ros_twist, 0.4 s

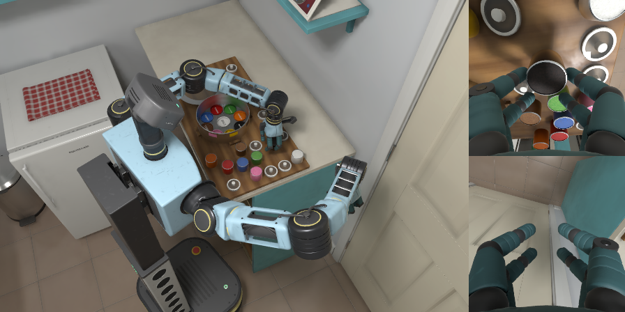R 482 -380 149, 10 0 -99, 0 100 0, 26, tips 19 -21 131, 19 21 131, -19 21 131, -19 -21 131. L 502 -1 86, -7 4 -100, -41 -91 -1, 42, tips 19 29 131, 19 -29 131, -19 -24 130, -19 24 130. Base. Camera -180 -681 1337, 35 47 -81, 77 -64 -4

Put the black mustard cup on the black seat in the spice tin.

right_twist: {linear: {x: 0.000, y: 0.001, z: 0.001}, angular: {x: 0.00, y: 0.00, z: 0.00}}
right_gripper: {position: 0.026}
right_thumb: {thumb_x: 0.000, thumb_y: 0.000, thumb_z: 0.000}
right_index: {index_x: 0.000, index_y: 0.000, index_z: 0.000}
right_middle: {middle_x: 0.000, middle_y: 0.000, middle_z: 0.000}
right_ring: {ring_x: 0.000, ring_y: 0.000, ring_z: 0.000}
left_twist: {linear: {x: -0.008, y: 0.190, z: 0.111}, angular: {x: -0.01, y: 0.00, z: -0.62}}
left_gripper: {position: 0.027}
left_thumb: {thumb_x: 0.000, thumb_y: 0.000, thumb_z: 0.000}
left_index: {index_x: 0.000, index_y: 0.000, index_z: 0.000}
left_middle: {middle_x: 0.000, middle_y: 0.000, middle_z: 0.000}
left_ring: {ring_x: 0.000, ring_y: 0.000, ring_z: 0.000}
cmd_vel: {linear: {x: 0.000, y: 0.000}, angular: {z: 0.000}}
